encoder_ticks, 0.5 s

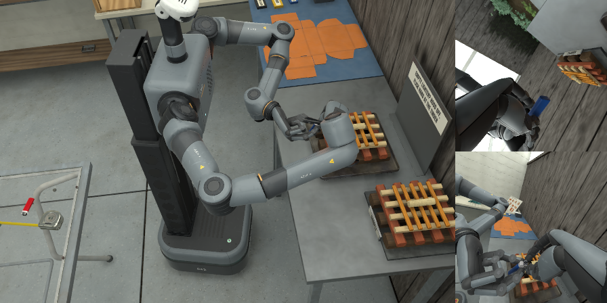R joints 58 74 -44 88 -45 75 140, 516 -151 1163, -24 31 -92, 37 90 21, 0, tips 14 39 123, 25 58 124, 6 44 64, -14 42 57. L joints 72 34 -88 122 -24 -67 -12, 496 -143 1134, 97 -4 22, -3 95 32, 6, tips 16 -31 123, 24 -54 125, 6 -54 124, -14 -43 56. Torso joints 662. Base. Camera 430 -1026 2100, -16 61 -77, 99 14 -9
2710,2891,1544,3051,1535,2901,3644,0,14,39,123,25,58,124,6,44,64,-14,42,57,2867,2437,1048,3440,1780,1281,1907,6,16,-31,123,24,-54,125,6,-54,124,-14,-43,56,662,0,0,2048

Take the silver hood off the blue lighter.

2739,2887,1545,3020,1541,2930,3649,0,24,69,108,23,31,109,6,45,64,-13,43,56,2865,2437,1046,3441,1780,1282,1908,0,22,-63,110,22,-35,116,6,-40,116,-13,-42,56,662,0,0,2048
